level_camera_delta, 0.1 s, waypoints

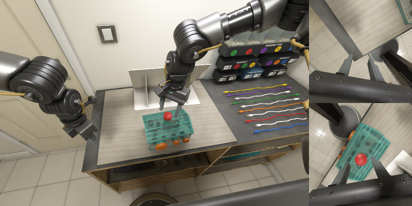R 61 431 336, -9 98 -15, -85 0 53, 60. L -252 471 238, 0 100 0, 80 0 -59, 42. Base. Head -9 49. Camera 1465, 0 75 66, 100 0 0

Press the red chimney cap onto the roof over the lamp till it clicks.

R512469502500500500500 L500500500 B500500500 E497500
